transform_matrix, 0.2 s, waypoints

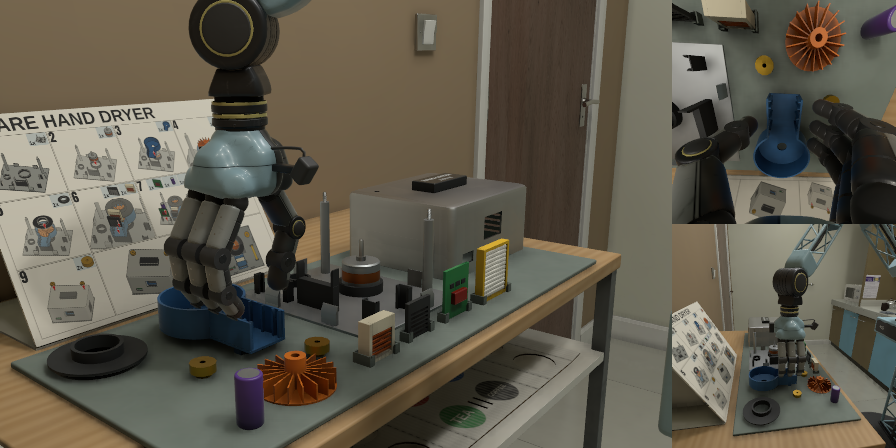R 655 195 85, -1 0 -100, -13 99 0, 70, tips 0 -48 176, 30 46 178, 0 46 178, -30 46 178. Camera 14 625 339, 73 -64 -24, -66 -75 -1
matrix: -0.991 -0.131 -0.006 0.655 -0.131 0.991 -0.001 0.195 0.006 0.000 -1.000 0.085; gripper: 0.070; thumb: 0.000 -0.048 0.176; index: 0.030 0.046 0.178; middle: 0.000 0.046 0.178; ring: -0.030 0.046 0.178

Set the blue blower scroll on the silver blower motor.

matrix: -0.990 -0.140 0.000 0.655 -0.140 0.990 0.005 0.195 -0.001 0.005 -1.000 0.067; gripper: 0.072; thumb: 0.000 -0.049 0.176; ring: -0.030 0.047 0.178
